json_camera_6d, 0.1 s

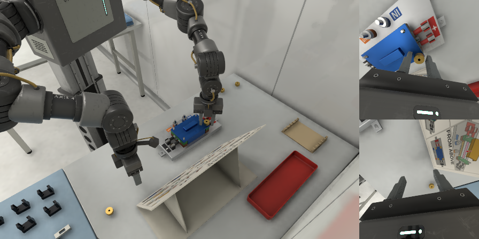R -153 175 765, 2 68 73, 47 64 -61, 71. L 113 11 966, 3 68 73, 100 5 -8, 35. Base. Camera 797, -2 -68 -73
{"right": {"position": [-0.153, 0.175, 0.765], "rotation": [0.880, -0.362, 0.308, 0.474, 0.636, -0.609], "gripper": 0.071}, "left": {"position": [0.113, 0.011, 0.966], "rotation": [0.088, -0.733, 0.674, 0.996, 0.047, -0.079], "gripper": 0.035}, "base": [0.000, 0.000, 0.000]}

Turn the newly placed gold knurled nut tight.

{"right": {"position": [-0.153, 0.174, 0.765], "rotation": [0.880, -0.362, 0.307, 0.474, 0.636, -0.609], "gripper": 0.071}, "left": {"position": [0.113, 0.011, 0.966], "rotation": [-0.381, -0.672, 0.635, 0.924, -0.298, 0.240], "gripper": 0.035}, "base": [0.000, 0.000, 0.000]}
